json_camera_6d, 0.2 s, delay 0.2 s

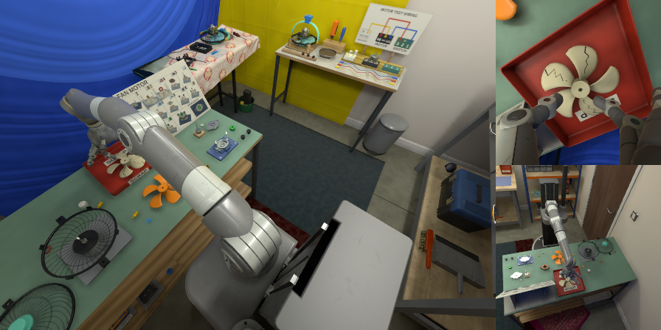R -603 -55 907, 0 59 81, -94 28 -21, 54, tips 0 -40 176, 30 124 157, 0 38 178, -30 125 157. Base. Camera 777, 0 -59 -81
{"arm": {"position": [-0.603, -0.055, 0.907], "rotation": [0.350, 0.757, -0.551, -0.937, 0.281, -0.208], "gripper": 0.054, "thumb": [0.000, -0.040, 0.176], "index": [0.030, 0.124, 0.157], "middle": [0.000, 0.038, 0.178], "ring": [-0.030, 0.125, 0.157]}, "base": [0.000, 0.000, 0.000]}

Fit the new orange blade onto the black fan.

{"arm": {"position": [-0.554, -0.032, 0.878], "rotation": [0.483, 0.710, -0.513, -0.876, 0.388, -0.287], "gripper": 0.050, "thumb": [0.000, -0.038, 0.176], "index": [0.030, 0.125, 0.156], "middle": [0.000, 0.036, 0.178], "ring": [-0.030, 0.125, 0.156]}, "base": [0.000, 0.000, 0.000]}
